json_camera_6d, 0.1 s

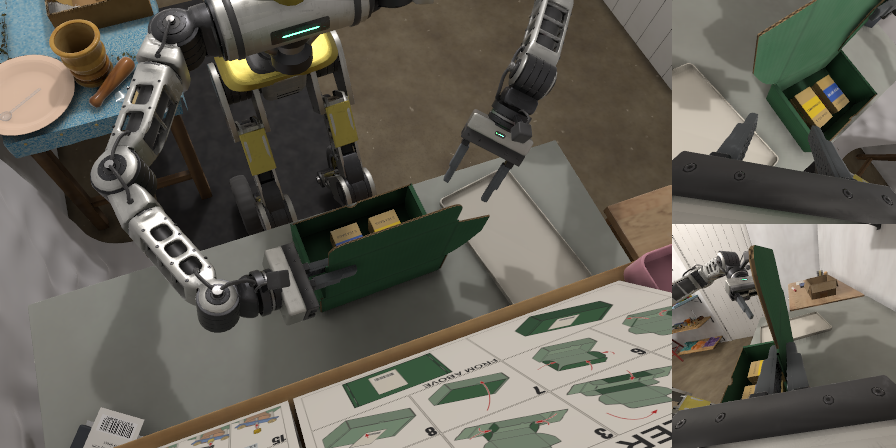R 16 67 884, 90 -25 35, 39 83 -39, 8. L 236 -70 997, -42 82 39, -88 -47 4, 65. Base. Camera 1821, 1 -43 -90
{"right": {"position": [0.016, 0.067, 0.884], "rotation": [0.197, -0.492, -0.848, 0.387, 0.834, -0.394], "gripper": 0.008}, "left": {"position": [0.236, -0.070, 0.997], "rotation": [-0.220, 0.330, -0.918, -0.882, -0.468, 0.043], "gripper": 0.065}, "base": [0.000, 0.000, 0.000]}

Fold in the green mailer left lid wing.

{"right": {"position": [0.017, 0.068, 0.885], "rotation": [0.201, -0.491, -0.847, 0.385, 0.835, -0.393], "gripper": 0.004}, "left": {"position": [0.247, -0.064, 0.987], "rotation": [-0.246, 0.288, -0.926, -0.856, -0.512, 0.069], "gripper": 0.025}, "base": [0.000, 0.000, 0.000]}
